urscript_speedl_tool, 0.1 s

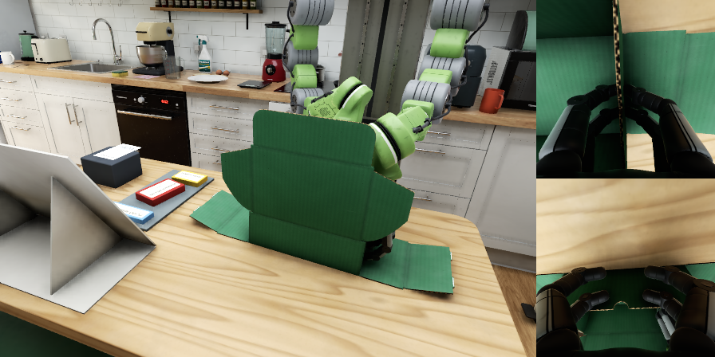R 163 400 712, -16 94 -30, 88 0 -47, 47, tips 18 -31 130, 18 31 131, -18 31 130, -18 -32 131. L 219 432 562, 5 99 11, 88 1 -47, 0, tips 18 2 144, 18 -12 145, -18 -9 144, -18 4 142. Base. Camera 1309, 1 44 90, 100 -3 0

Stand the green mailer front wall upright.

speedl(in_tool([-0.007, -0.060, -0.102, 0.00, 0.12, -0.02]), a=5) # right
rq_move(160) # right
set_thumb([0.000, 0.000, 0.000]) # right
set_index([0.000, 0.000, 0.000]) # right
set_middle([0.000, 0.000, 0.000]) # right
set_ring([0.000, 0.000, 0.000]) # right
speedl(in_tool([-0.001, 0.006, 0.021, 0.01, -0.24, 0.00]), a=5) # left
rq_move(255) # left
set_thumb([0.000, 0.069, 0.027]) # left
set_index([0.000, 0.000, 0.000]) # left
set_middle([0.000, 0.000, 0.000]) # left
set_ring([0.000, 0.052, 0.042]) # left
set_base([0.000, 0.000, 0.00])
